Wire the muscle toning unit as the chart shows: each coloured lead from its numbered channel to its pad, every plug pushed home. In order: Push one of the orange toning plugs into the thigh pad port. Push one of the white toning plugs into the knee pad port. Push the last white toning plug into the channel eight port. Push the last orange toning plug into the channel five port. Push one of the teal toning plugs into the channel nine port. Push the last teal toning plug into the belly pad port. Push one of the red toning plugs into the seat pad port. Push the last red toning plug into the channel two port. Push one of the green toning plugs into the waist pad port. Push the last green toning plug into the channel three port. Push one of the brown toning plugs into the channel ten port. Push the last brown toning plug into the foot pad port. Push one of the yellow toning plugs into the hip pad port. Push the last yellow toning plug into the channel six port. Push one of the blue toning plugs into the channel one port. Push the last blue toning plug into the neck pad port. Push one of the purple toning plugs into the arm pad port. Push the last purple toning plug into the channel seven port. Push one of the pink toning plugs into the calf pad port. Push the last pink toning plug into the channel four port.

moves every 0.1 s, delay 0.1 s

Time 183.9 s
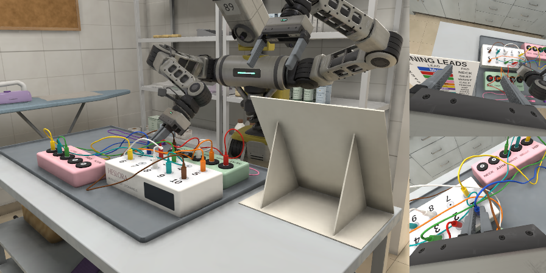C515 R458572498431566469459500591011e461512573 L538513466452579461437500578110e625505503

R500500501500500499500
R500498500
hold
R500498500
hold
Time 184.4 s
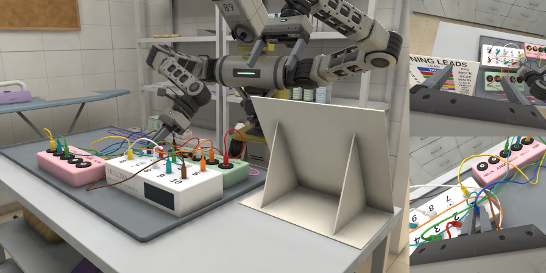C515 R458572498432567470459500591011e461511574 L538513465452579461437500578110e625505503

hold
R500504501501500500500
R501509501501500499500
R502511502502500498500
R502512502
R501508501501500499500
R500503501500500499510
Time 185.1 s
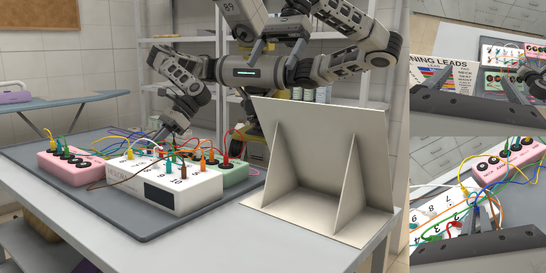C515 R458572498432566470459500591011e461512573 L538513466452579461437500578110e625505503

R500502500
R500498500
R506493503
R511485506501500499500
R512474510503502495500e501481505
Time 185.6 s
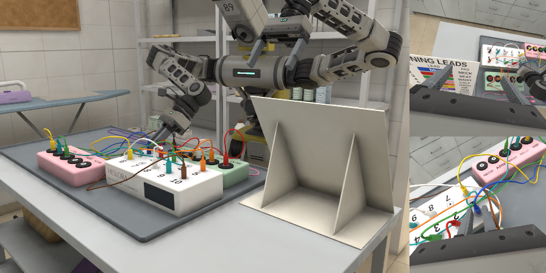C515 R459572499432567470459500591021e461511574 L538513465452579461437500578110e625505503

R510466514504505489500
R503464522506509482500
R495468530507511478500
R490477539507514477500
R489487546506516477500
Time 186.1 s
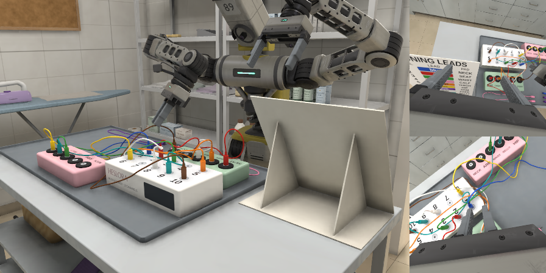C515 R462555509447583483470501595021e456502581 L538513465452579461437500578110e625505503

R488493551504517477500
R487496553502519478500
R487499554501521480500
R488501555500522482500
R488503555499523483500
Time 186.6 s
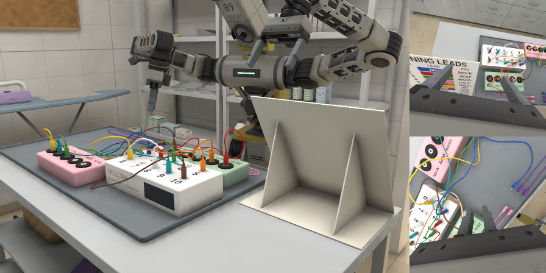C515 R455551535481598499502501600021e440503602 L538513465452579461437500578110e625505503

R487504555498524484500
R487507553497525487500
R488513550496526489500
R491524543495527490500
R493533534496526491500
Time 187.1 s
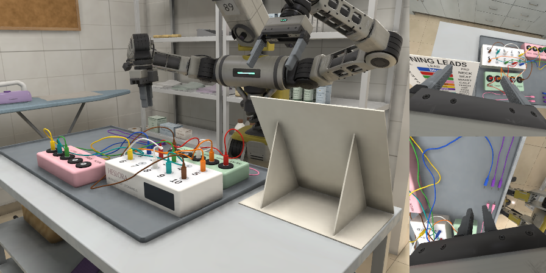C515 R449554562507600496544501590021e431512634 L538513465452579461437500578110e625505503

R495532521497520494500
R497524511498513497500
R499513504499507499500
hold
hold
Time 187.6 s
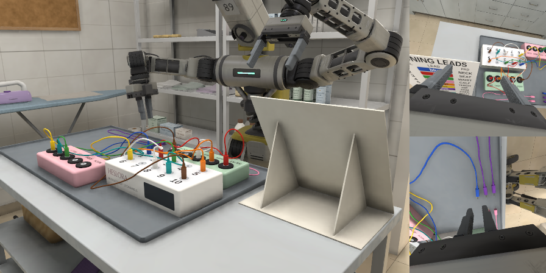C515 R446567573514598486570500571021e432520652 L538513465452579461437500578110e625505503

hold
R500510501496502496496
R500520501492505492500
R500525502489506491500
R501525501489506491500
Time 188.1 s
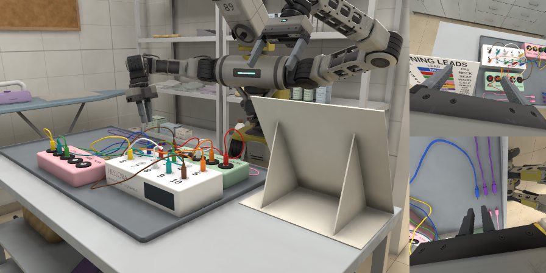C515 R446570573517597483572500569017e433523655 L538513465452579461437500578110e625505503

R501525500489506491500
R500524500489506491500
R500524501488506491500
R500524501489506492500
R500522501493504495500
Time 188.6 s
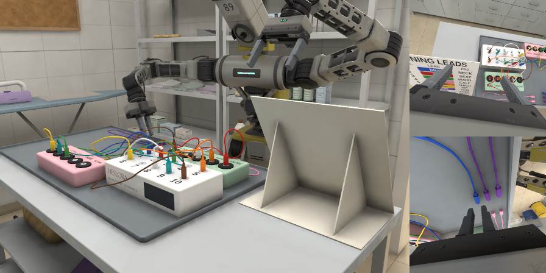C515 R446584573531586459580500560017e438527666 L538513465452579461437500578110e625505503

R500519501
R500513501
R500507500
hold
R500501500500500501483
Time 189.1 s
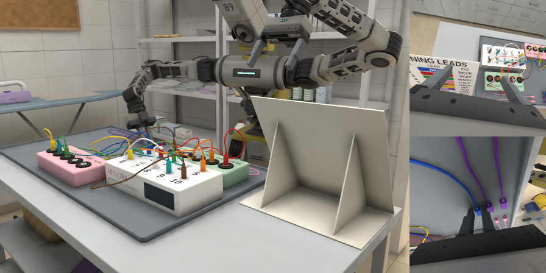C515 R446593573533582453582500557017e439529668 L538513465452579461437500578110e625505503

hold
hold
hold
R500499500
R500492499502498500500
R499483498503494502500
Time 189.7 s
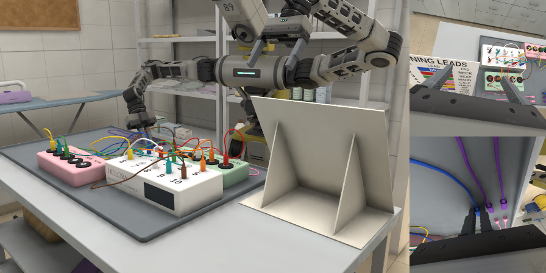C515 R446593574533582453582500557011e439529668 L538513465452579461437500578110e625505503

R497470493507487506500
R495459489511480510500e484487466 Le500500500
R494451485512475512500e482480455
R493450483511474514500
R492455480510474515500
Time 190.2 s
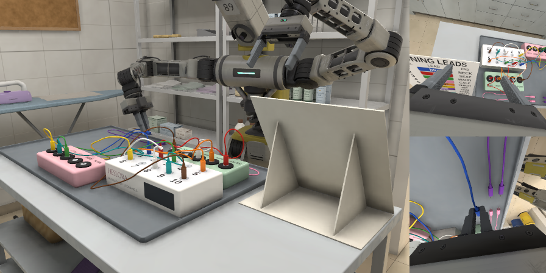C515 R444576569531591474563500577011e433524656 L538513465452579461437500578110e625505503

R490460476509475515500
R488467471507475516500
R486473467505474517500
R484479464504474518500
R482484461502475518500e510480456
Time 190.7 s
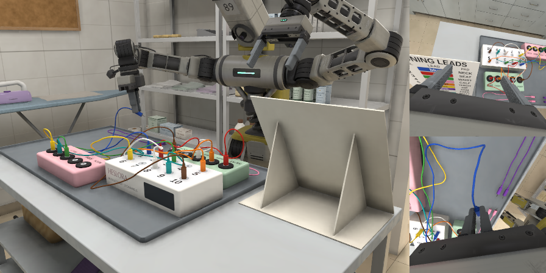C515 R439556556510599498521500598011e431512628 L538513465452579461437500578110e625505503

R481491457500475518500
R479496453498475518500
R478500451496474517500
R478501450494474517500
R478501450493474517500
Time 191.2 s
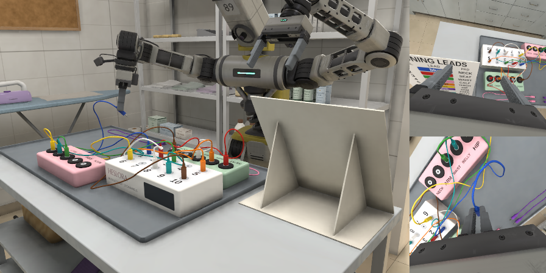C515 R429551532479598495474499597011e437506607 L538513465452579461437500578110e625505503

R477501450491474516500
R477503451489474515500
R478506452488475515500
R480507454487475514500
R481510456486474512500
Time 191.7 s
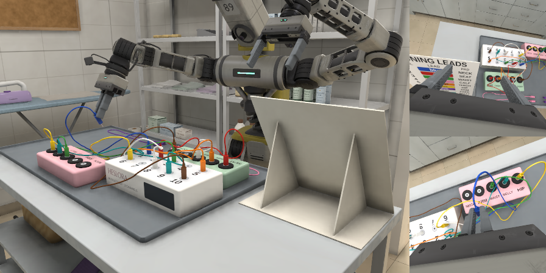C515 R419552506462586466433500574011e441510597 L538513465452579461437500578110e625505503

R482515461485474510500
R484521467484474509500
R489527479483475507500
R494531491484478505500
R497529498489486504500
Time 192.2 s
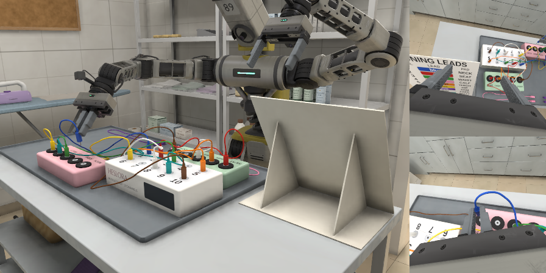C515 R411560487473566430407500536011e439523597 L538513465452579461437500578110e625505503

R499522500494493502500
R500512500
hold
hold
hold
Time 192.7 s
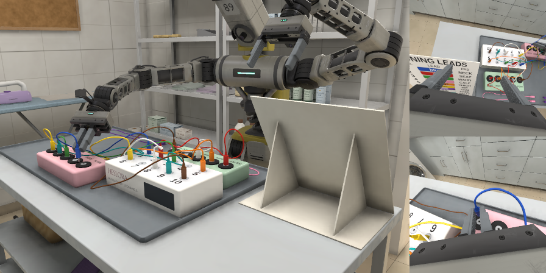C515 R411570487481557420403500523011e437532601 L538513465452579461437500578110e625505503

hold
R504502505e497495505
R508503508499500500500
R506504507
R502505503
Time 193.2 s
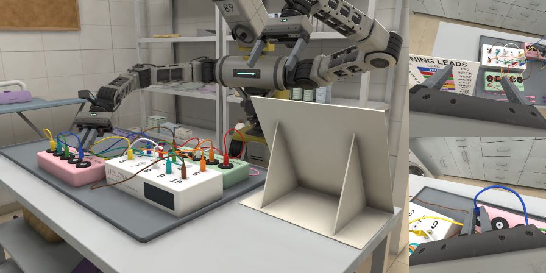C515 R412571489481557420403500523011e436530603 L538513465452579461437500578110e625506503

R500508500
R500509499
R500511500
R499516501501500500500
R499519502503500499500
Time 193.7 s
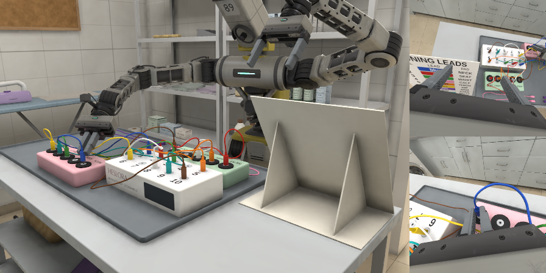C515 R413574489481556419403500523011e435532603 L538513466452579461437500578110e625505503

R499520503505500499500
R499522504
R499519504
R500511503503501499500
R500502501502501499500
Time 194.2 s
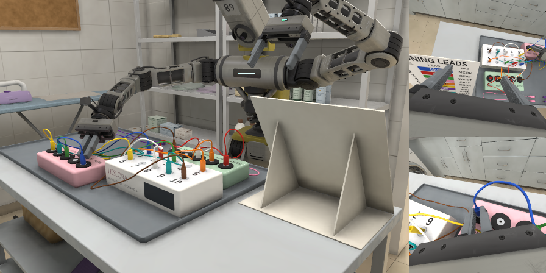C515 R413576489481555419403500523011e436533603 L539513466452579461437500578110e625506503

R500499500502500500500
R500497500501500500500
hold
hold
R500505502501500500500
R499513503502500499500
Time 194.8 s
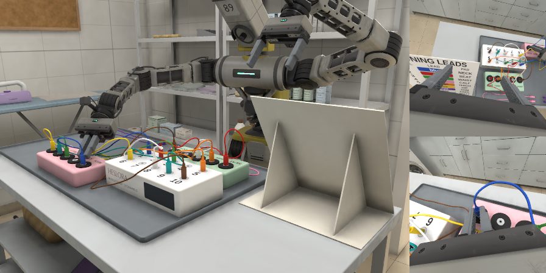C515 R412576489481557420403500523011e436533603 L538513465452579461437500578110e625506503

R499517504503500499500
hold
R500511502503501500500
R500504501502500500510
R500502500501500500500
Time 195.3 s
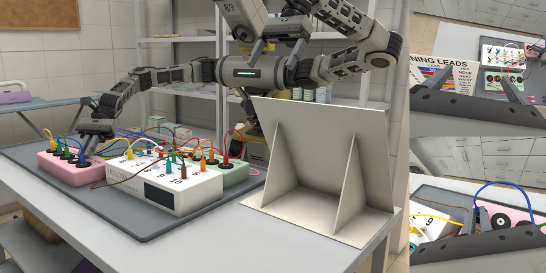C515 R413576489481556419403500523011e436533603 L538513466452579461437500578110e625506503

hold
hold
R501499502
R502493508
R504486515501501499500
